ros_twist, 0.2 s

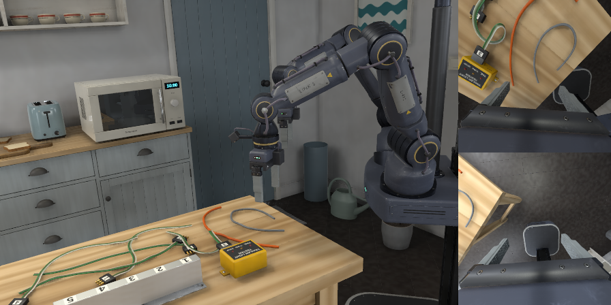R 441 60 166, 0 0 -100, 0 -100 0, 110. L 447 418 125, 0 0 -100, -22 -98 0, 103. Camera 255 1403 522, 27 -92 -28, -96 -27 -7

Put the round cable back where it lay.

right_twist: {linear: {x: 0.000, y: 0.000, z: 0.000}, angular: {x: 0.00, y: 0.00, z: 0.00}}
right_gripper: {position: 0.110}
left_twist: {linear: {x: -0.012, y: -0.001, z: 0.051}, angular: {x: 0.00, y: 0.00, z: 0.00}}
left_gripper: {position: 0.110}
